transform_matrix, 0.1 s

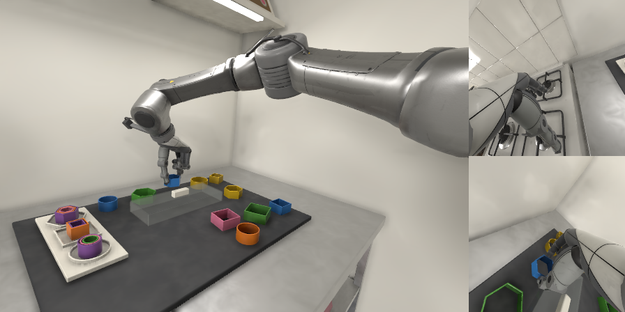R 666 -622 69, 0 0 -100, -16 -99 0, 25, tips 14 22 134, 17 79 135, 7 47 76, -11 44 68. L 674 0 254, 0 0 -100, -100 0 0, 104, tips 9 10 133, 25 -112 135, 7 -113 135, -11 -113 131. Base. Camera 291 8 320, 27 -93 -23, -95 -30 9
right matrix: 0.987 -0.162 0.003 0.666 -0.162 -0.987 -0.002 -0.622 0.004 0.002 -1.000 0.069; gripper: 0.025; thumb: 0.014 0.022 0.134; index: 0.017 0.079 0.135; middle: 0.007 0.047 0.076; ring: -0.011 0.044 0.068
left matrix: 0.000 -1.000 -0.002 0.674 -1.000 -0.001 0.002 0.000 -0.002 0.002 -1.000 0.254; gripper: 0.104; thumb: 0.009 0.010 0.133; index: 0.025 -0.112 0.135; middle: 0.007 -0.113 0.135; ring: -0.011 -0.113 0.131
base: 0.000 0.000 0.000

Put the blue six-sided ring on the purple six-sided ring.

right matrix: 0.991 -0.137 0.003 0.677 -0.137 -0.991 -0.001 -0.593 0.003 0.001 -1.000 0.099; gripper: 0.010; thumb: 0.015 0.032 0.132; index: 0.018 0.068 0.133; middle: 0.007 0.047 0.074; ring: -0.011 0.044 0.065
left matrix: 0.000 -1.000 -0.001 0.674 -1.000 0.000 0.002 0.000 -0.002 0.001 -1.000 0.254
